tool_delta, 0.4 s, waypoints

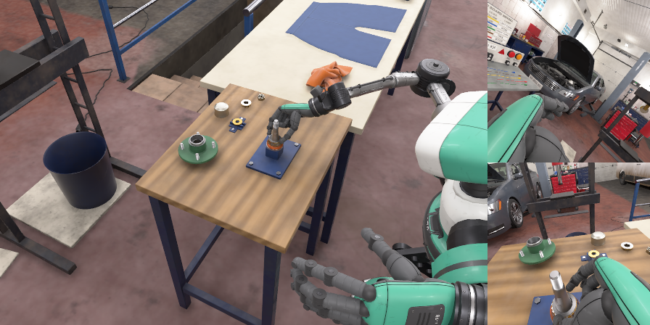R 89 825 930, -51 72 -47, -69 -1 73, 24, tips 16 20 124, 15 73 125, 6 45 63, -10 42 56, -22 42 51. L 111 440 275, -54 25 80, 84 16 52, 96, tips 15 12 123, 21 -106 124, 4 -106 125, -13 -107 122, -28 -104 102. Base. Camera 1763, -1 71 70, 100 1 0

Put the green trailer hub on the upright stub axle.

R556525453502496497511t500493500i500509500m500498507r500499503l500499503 L500500499
